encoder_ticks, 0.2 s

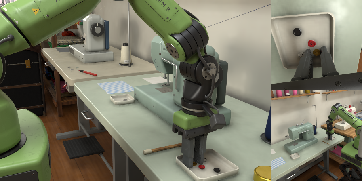R joints -4 56 -24 94 -23 30 -93, 460 -55 16, -1 0 -100, -99 -10 1, 22. Torso joints 174. Camera 76 -596 388, 38 88 -29, 92 -40 -1
1998,2686,1780,3120,1791,2393,987,22,174

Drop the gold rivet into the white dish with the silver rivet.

1996,2685,1779,3124,1792,2388,986,22,174
